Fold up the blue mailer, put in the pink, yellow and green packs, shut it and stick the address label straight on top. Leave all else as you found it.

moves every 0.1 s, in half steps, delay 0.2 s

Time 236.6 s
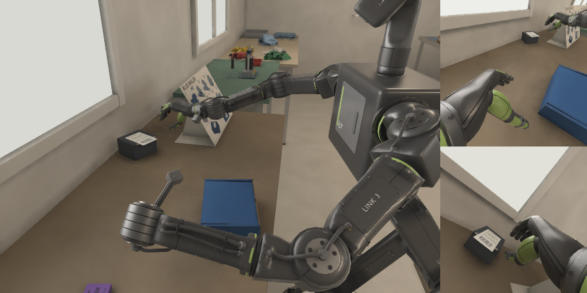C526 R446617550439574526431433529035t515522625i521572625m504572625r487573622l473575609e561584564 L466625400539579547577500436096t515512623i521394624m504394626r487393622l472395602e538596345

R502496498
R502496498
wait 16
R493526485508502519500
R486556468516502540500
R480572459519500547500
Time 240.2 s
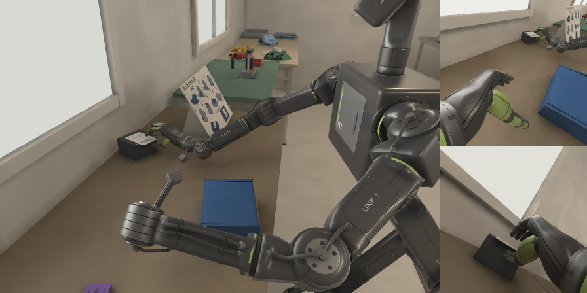C526 R430633546416541536462409516035t515522625i521572625m504572625r487573622l473575609e547604541 L466625400539579547577500436096t515512623i521394624m504394626r487393622l472395602e538596345

hold
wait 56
R495502505t500506500i500496500m500496500r500495500l500495500
R489506508
R487506508t500506500i500496500m500496500r500495500l500495500
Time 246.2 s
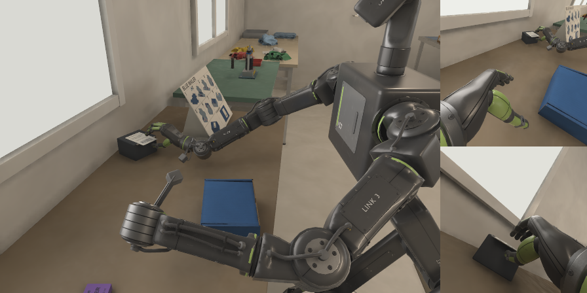C526 R429634547416541536463409516030t515524625i521570625m504570625r487570622l473572609e547604540 L467625400539579547577500436096t515512623i521394624m504394626r487393622l472395602e538596345

R489502506t500505500i500496500m500496500r500495500l500495500
Rt500505500i500496500m500496500r500495500l500495500
R502498500t500505500i500495500m500496500r500495500l500496500
Rt500505500i500495500m500496500r500495500l500496500
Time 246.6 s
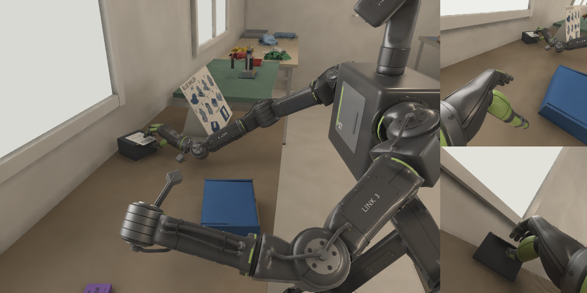C526 R427635548416541535463409516019t515531625i521565625m504564625r487564622l473566609e544604537 L466625400539579547577500436096t515512623i521394624m504394626r487393622l472395602e538596345

Rt500505500i500495500m500496500r500495500l500496500
Rt500505500i500495500m500496500r500495500l500496500
Rt500505500i500495500m500496500r500495500l500496500
Rt500505500i500495500m500496500r500495500l500496500
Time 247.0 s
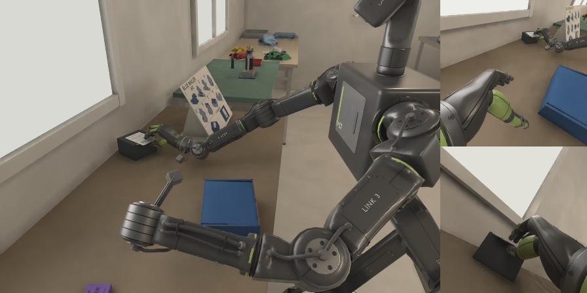C526 R427635548416541535463409516007t515537625i521559625m504560625r487557622l472561609e544604537 L466625400539579547577500436096t515512623i521394624m504394626r487393622l472395602e538596345

Rt500505500i500495500m500496500r500495500l500496500
Rt500502499i500495500m500496500r500496500l500496500
R502496500t500501499i500500499m500495500r500499500l500496500
R502492500t500503499i500497499m499500500r500498499l500495500
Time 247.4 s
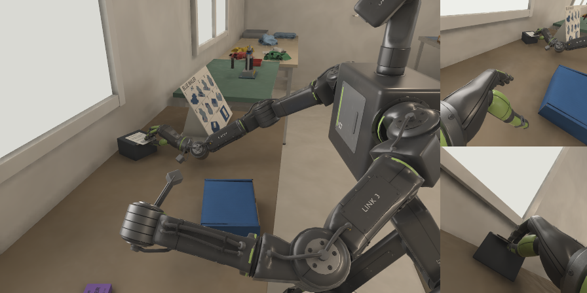C526 R427635548416540536463409516001t515539625i521555626m504555625r487553622l472556609e544604537 L466625400539579547577500436096t515512623i521394624m504394626r487393622l472395602e538596345

R502486500t500510497i500495498m500500499
R502476500t501516495i499492498m500499499r501498499
R500464502t500510497i500496499m500499499
R500450502t501510497i500495499
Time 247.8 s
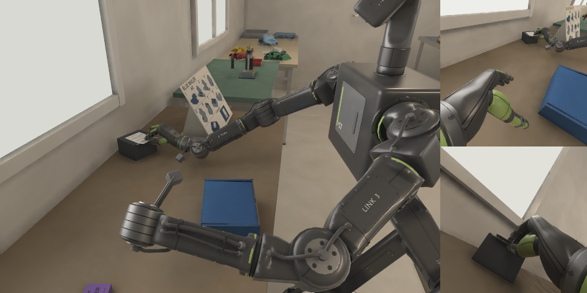C526 R427633547416541535462409516000t515539625i521552625m504554625r488551621l472551609e545604538 L466625400539579547577500436096t515512623i521394624m504394626r487393622l472395602e538596345

R500432502t501514495i500496498
R504420499t501519494
R506422497t501514496i499495498m500498500l500499500e506468529
R504430497t501512496i499491497m501496499
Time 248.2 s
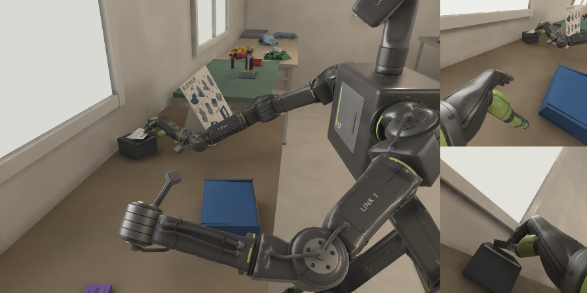C526 R427621548416541536463409516000t515541624i521551625m504554624r488551621l472551609e547600545 L466625400539579547577500436096t515512623i521394624m504394626r487393622l472395602e538596345

R500432500t501510497i499492497m501497499
R500440500
R500450500
R502470500m500497498
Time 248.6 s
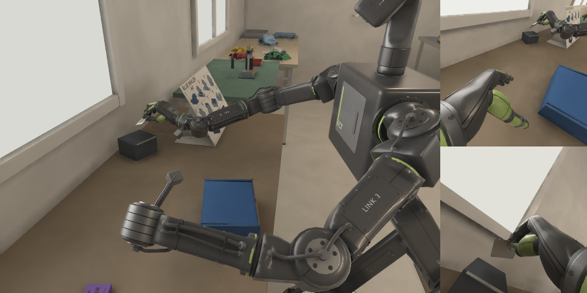C526 R427607548416541536463409516000t515541625i521551625m505554625r488551621l472550609e548594550 L466625400539579547577500436096t515512623i521394624m504394626r487393622l472395602e538596345

hold
hold
hold
hold
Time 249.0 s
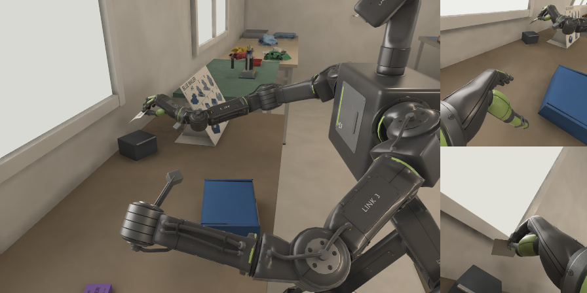C526 R427604548416541536463409516000t515541625i521551625m504554624r488551621l472550609e548593551 L466625400539579547577500436096t515512623i521394624m504394626r487393622l472395602e538596345

hold
hold
hold
hold
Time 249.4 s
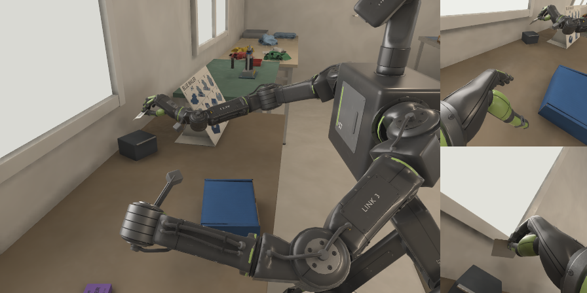C526 R427604548416541536463409516000t515541625i521551625m504554624r488551621l472550609e548593550 L466625400539579547577500436096t515512623i521394624m504394626r487393622l472395602e538596345

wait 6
Rt502510497i499492497
B498500500
B488501501
B473503502
R512490498 B458505504
B451506505
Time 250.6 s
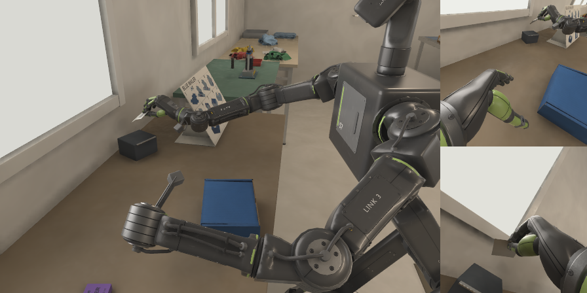C526 R430605547416541535462409516000t515541625i520551625m504554624r488551621l472550609e554593550 L470626400540579547577499436096t515512623i521394624m504394626r487393622l472395602e544596344

B451506505
B460504503
B475502502
hold
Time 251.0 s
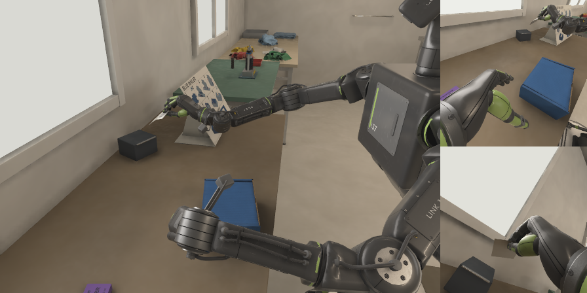C526 R453602541415540534463408516000t515541625i520551625m504554624r488551621l472550609e572593546 L494624394538579548578501438096t515512623i521394624m504394626r487393622l472395602e565596340

hold
hold
hold
hold
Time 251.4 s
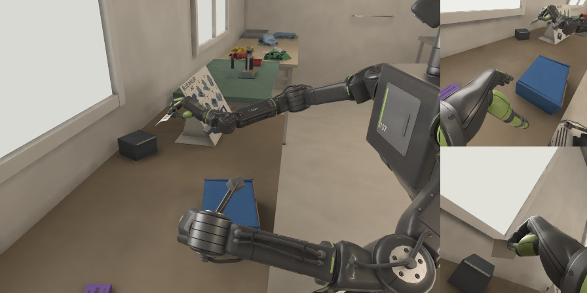C526 R451605541416541534462409516000t515541625i520551625m504554624r488551621l472550609e574593545 L493626394539579548578500438096t515512623i521394624m504394626r487393622l472395602e567596341

hold
hold
hold
hold
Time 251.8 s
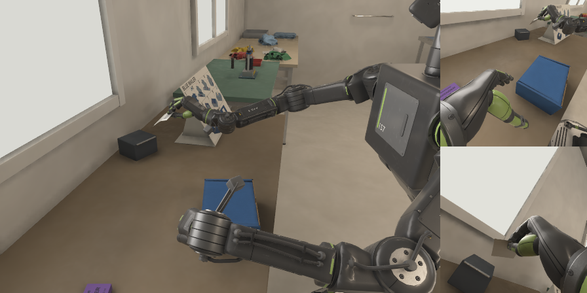C526 R453603541415541534463409516000t515541625i520551625m504554624r488551621l472550609e574593546 L495625394538579548578500438096t515512623i521394624m504394626r487393622l472395602e567596340

hold
hold
hold
hold
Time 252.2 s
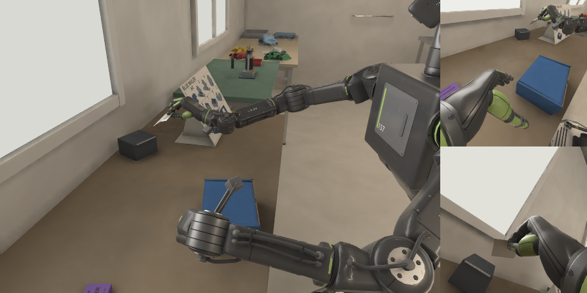C526 R452604541415541534462409516000t515541625i520551625m504554624r488551621l472550609e574593546 L495625394538579548578500438096t515512623i521394624m504394626r487393622l472395602e567596340

hold
hold
R527498458498492500500 L512490518488512512500t500489501i500509501m500509499r500510500l500507504
R551496415498486500500 L523482536474522523500i500511501m500511499r500512500l500509505
R562494399498484498500 L529478543469526528500i500506500m500504500r500505500l500504502
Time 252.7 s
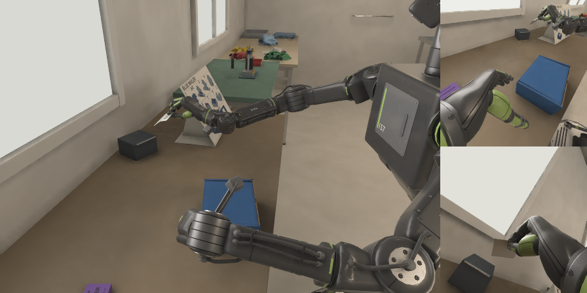C526 R453604540415541534462409516000t515541625i520551625m504554624r488551621l472550609e575593547 L495626394538580547578500437096t515511623i521395624m504395626r487394622l472396602e567596340

R559494403498484498500t503512496i500490496m500497499e514504510 L528478541469526528500t500497501m500501501r500503500l500503501
R558496399496482501500t503513495i500489495m500496498e509504506 L527480544469526528500i500501500m500502500
R558496399496482501500t503515495e506508501 L527482544469526528500m500504500
R557496402496482499500e503512495 L526484542470528526500
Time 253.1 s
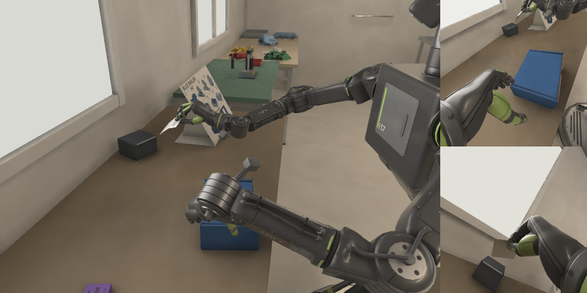C526 R465603518412542522460409513000t515541625i521550625m504553624r488551621l472550609e579595550 L500622403527594520564498423083t515501624i521404625m504402626r488404622l473405607e565592340

R557496402498482498500e500514490 L525482538472526526500
R558498399498482498500e497518486 L517488525483516516500
R558496399496482501500e492518481 L508494509
R556496400496482501500e488518478 L502498498500500500500
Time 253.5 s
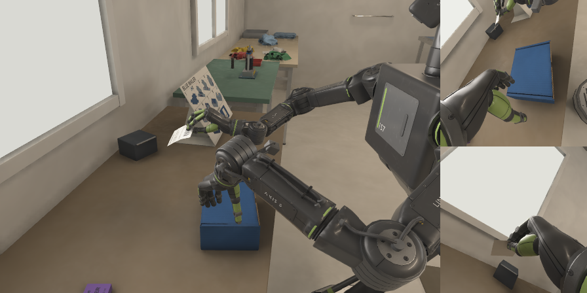C526 R477604496410543509458410509000t516541625i522550625m504553624r488551621l472550609e580598548 L504619411509599496549492413079t515500625i521405625m504406625r488405622l473407608e562589342

R556496400498484498500
R557496402498484498500 L502498498
R557494402496482501500
R557496402496482501500e482524459
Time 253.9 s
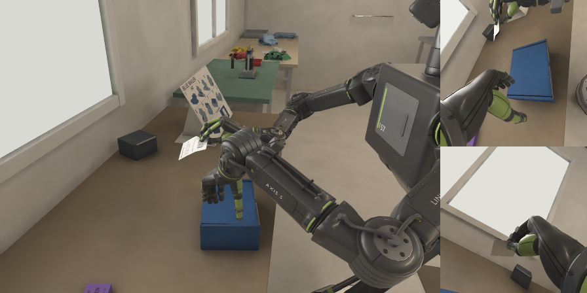C526 R489603474410544497456410506000t516541625i522550625m504553624r488551621l472550609e577603542 L504619411509599495549491413079t515500625i521405625m504406626r488405622l473407608e562589342

R557498402498482498500e479520455
R557494402498482498500e481522451
R554496408496484501500e482524448
R534498443498490500500
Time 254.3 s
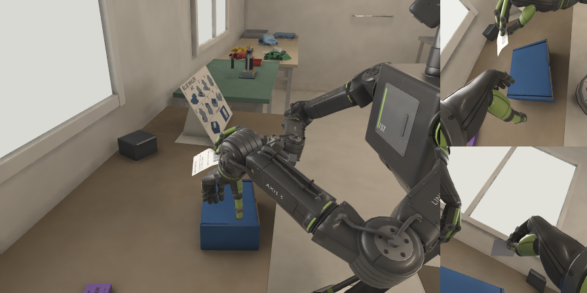C526 R501603452412544484455411502000t516541625i522550625m504553624r488551621l472550609e574608532 L504619411509599495549491413079t515500625i521405625m504406626r488405622l473407608e562589342

R513498481
hold
hold
L502498502
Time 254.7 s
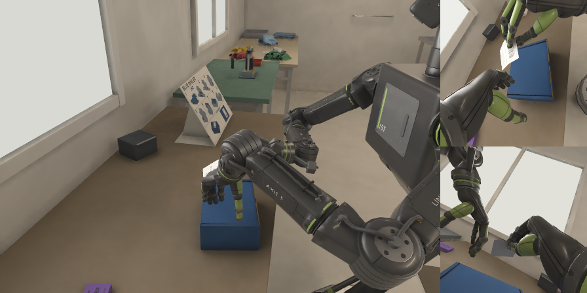C526 R507603441413544479455411500000t516541625i522550625m504553624r488551621l472550609e572610528 L504619410509599495549491413079t515500625i521405625m504406626r488405622l473407608e562589342

hold
R504508501492502501500
R511528504480506502500
R517542505474508501500t503514495i498489495
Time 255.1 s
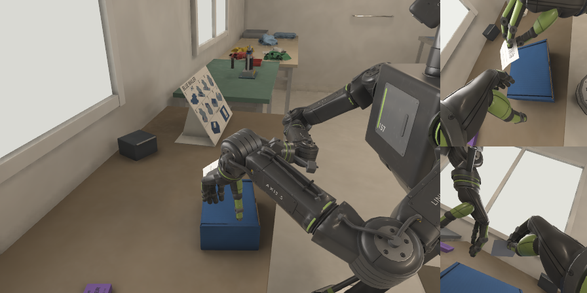C526 R507603442413544478455411501000t516541625i522550625m504553624r488551621l472550609e573611528 L504619411509599495549491413079t515500625i521405625m504406626r488405622l473407608e562589342

R519546505472510501500
R519546503470510502500e526536477
R519546503469510500500
R515542503478508500500
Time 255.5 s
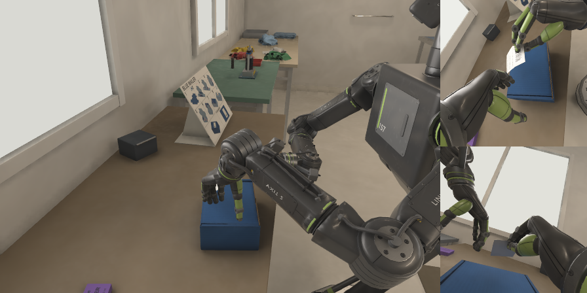C526 R510612442411538476457412521000t516541625i522550625m504553624r488551621l472550609e579620524 L504619411509599495549491413079t515500625i521405625m504406626r488405622l473407608e562589342

R509532502
R504522501
R504514501
R506508501 L500500512
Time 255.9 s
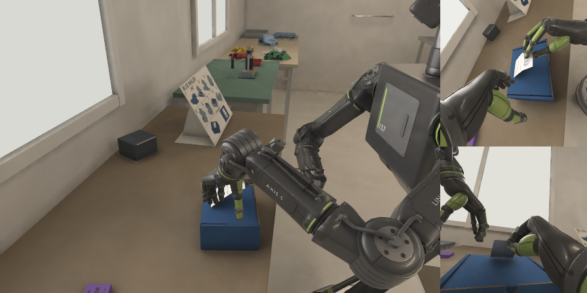C526 R512621443410534475458416534000t516541625i522550625m504553624r488551621l472550609e583624521 L504619410509599495549491413079t515500625i521405625m504406626r488405622l473407608e562589342

R506506501 L500504533
R506506501 L500512555
R506508501 L499518571
R506510501498500500500 L502524573
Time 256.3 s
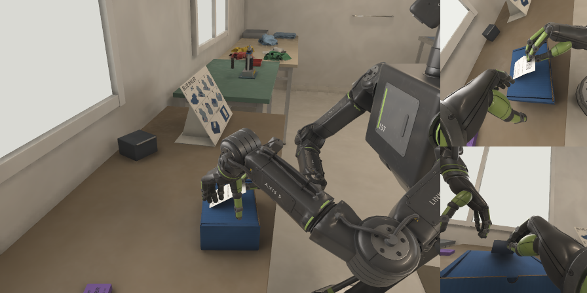C526 R513623443410535475458416534000t516541625i522550625m504553624r488551621l472550609e584624521 L504620415509599495549491413079t515500625i521405625m504406626r488405622l473407608e560590346

R508512500 L504530564
R510512500 L506532544
R508512500 L506530521
R504506499 L505524505
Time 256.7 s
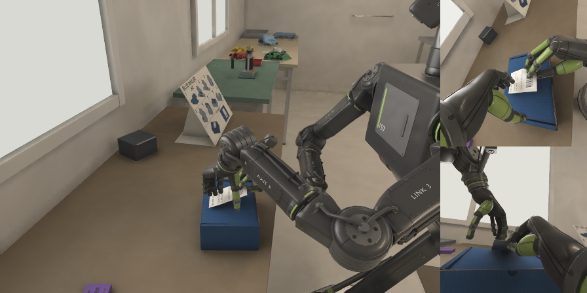C526 R514626443410534474458416534000t516541625i522550625m504553624r488551621l472550609e585626520 L504626429509599495548491413079t515500625i521405625m504406626r488405622l473407608e557593355

R502502500 L504520501
L502512500
L502510500
L504510497
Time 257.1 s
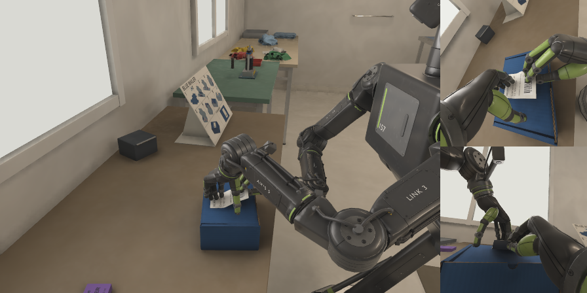C526 R515627443410534474458416534000t516541625i522550625m504553624r488551621l472550609e586626520 L504631431509600495549492413079t515500625i521405625m504407625r488405622l473407608e558595355

L504510497m500498500
hold
Lm500497501
hold
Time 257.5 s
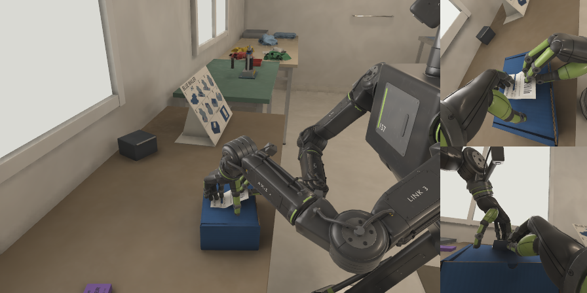C526 R515627443410534474458416534000t516541625i522550625m504553624r488551621l472550609e586626520 L504631431508600496549493413079t515500625i521405625m504407624r488405622l473407608e558596355

R502496500t502507497i499494497m500498499
R500494502t500501500i500499500m500499500 L504506497m500496502
R500492502t500498500i500502500m500503500r500502500l500502500
R501492504t500496500i500505500m500505500r500505500l500505500
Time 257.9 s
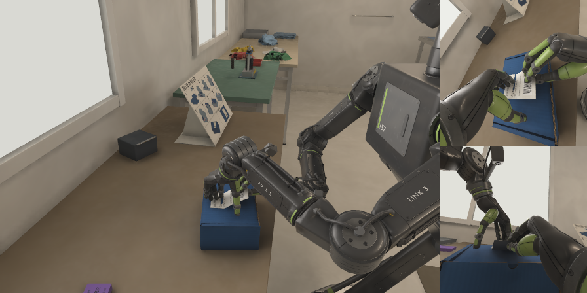C526 R514627443410534475458416534000t516540625i522550625m504553624r488551621l472550609e586626520 L504631431508600496549493413079t515500625i521405625m504407624r488405622l473407608e558596355

R499492504t500489499i501512500m500512500r500507500l500513500 Lm499496501
R499492504t500490498i500511500m500508501r500508500l500510500 Lm499495501
R505492503t499492498r500508501l501508500e494494503
R516492501i499503500l500505500
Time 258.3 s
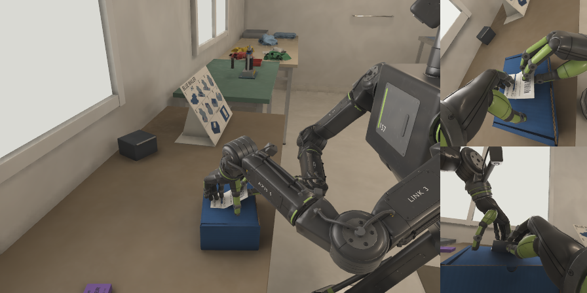C526 R514626443410534475458416534013t516532625i523558625m504561624r488556621l472559609e585625521 L504631431508600496549493413079t515500625i521405625m504407625r488405622l473407608e558596355

R533492500i499501501m500500501
R542492498t501503500r499502500 Lm499494501
R547492499t502504499
R545494500t502505500 Lm498495501
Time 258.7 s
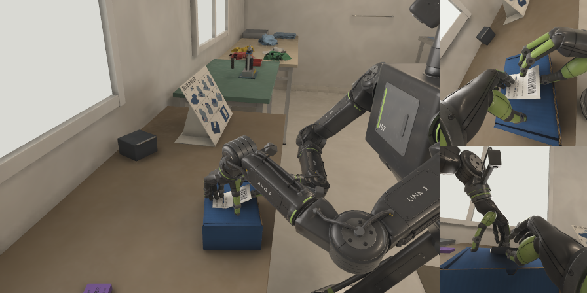C526 R517625443410534475458416534024t513524624i521563625m504563625r488563622l472566609e587626522 L504631431508600496548493413079t515500625i521405625m505407625r488405622l473407608e558596355

R533498500t502504500
R514498501t501503500
Rt501502500 Lm499498500
hold
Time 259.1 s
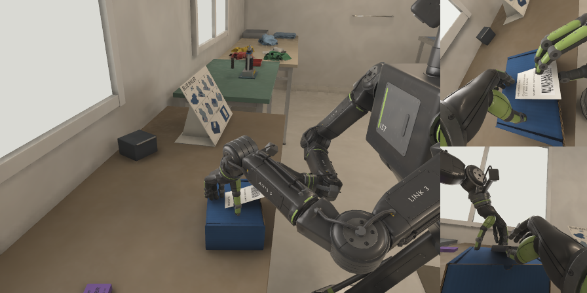C526 R525624443410534474458416534018t516530624i521563626m504563625r487564622l472566609e590627523 L505631431508600496548493413080t515500625i521405625m504404626r488405622l473407608e558596355

hold
Rt500500501 Lm499498501
hold
R502500498t499500501 Lm499499501
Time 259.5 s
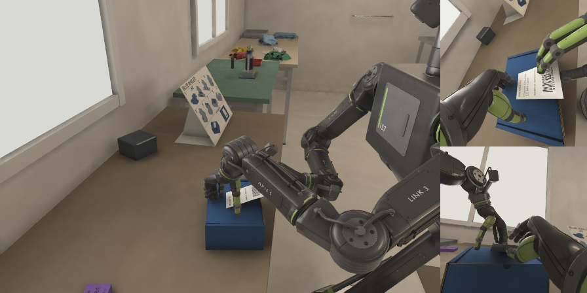C526 R525624443410534474458416534017t516531624i521563626m504563625r487564622l472566609e590627523 L505631431508600496548493413080t515500625i521405625m504404625r488405622l473407608e558596355

Rt499500500
hold
hold
Lm499499501
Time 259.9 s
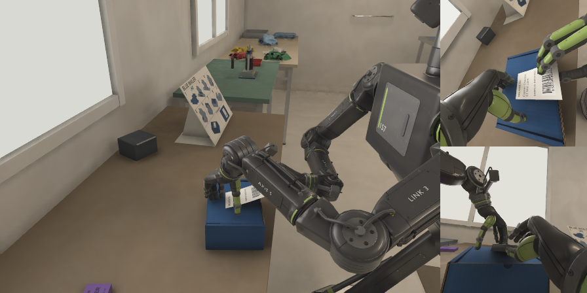C526 R525624443410534474458416534017t515531625i521563626m504563625r487564622l472566609e590627522 L504631431508600496548493413080t515500625i521405625m504405625r488405622l473407608e558596355

hold
Rt500499500 Lm499500501
hold
hold
hold
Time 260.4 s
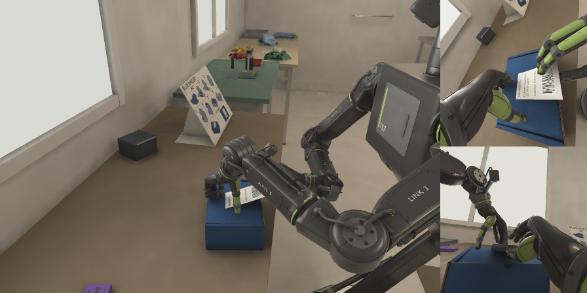C526 R525624443410534474458416534018t515530624i521563626m504563625r487564622l472566609e590627522 L504631431508600496548493413080t515500625i521405625m504405625r488405622l473407608e558596355

R502500500i500494500m500495500r500495500l500495500
R504502497t500501500
R504504497i500494500m500495500r500495500l501495500
R504504497i500494500m500494500r500494500l501495500e495498497 Lm499500500
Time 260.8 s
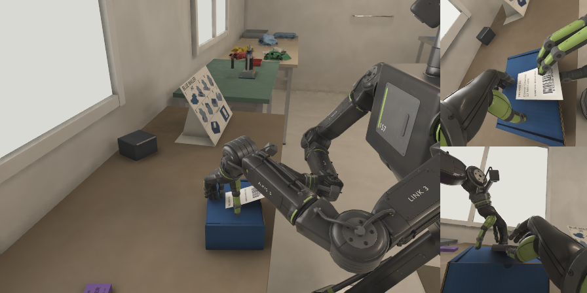C526 R525625443410534474458416534014t515530624i521559626m504560626r487561622l472562609e590627522 L504631431508600496548493413080t515500625i521405625m504405625r488405622l473407608e558596355

R504504497i500494500m500495500r500495500l500495500
R504504497i500494500m500494500r500494500l500496500 Lm499501501
R504502499t500504499i500498499m500500499r500493500l500493500
Rt501508498i499497498m500500499
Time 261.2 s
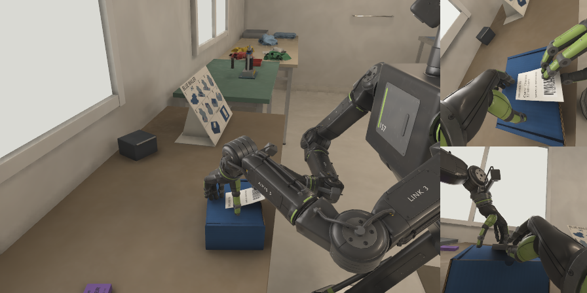C526 R526626442410534474458416534007t515531625i521552626m504553626r487554622l472556609e590627522 L504631431508600496548493413080t515500625i521405625m504405625r488405622l473407608e558596355

Rt500506499i500500499
Rt500505499i500501500m500498500r501497500l500497500 Lm499501501
R500490500i500500499
R498482500m500498500
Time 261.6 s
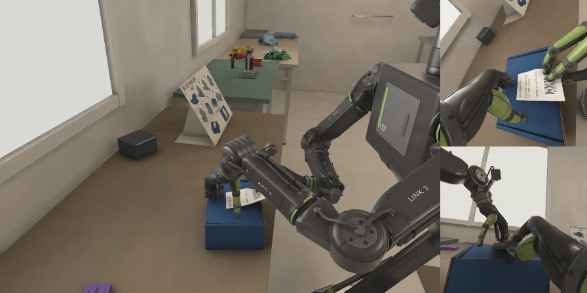C526 R526626442410534474458416534000t515535624i521547625m504553625r487548622l472550609e590627522 L504631431508600496548493413080t515500625i521405625m504405625r488405622l473407608e558596355

R496474501t501505499i500499500m500498500
R494470499t501506499
R494464499
R494462499t501506499i500497499m500498499
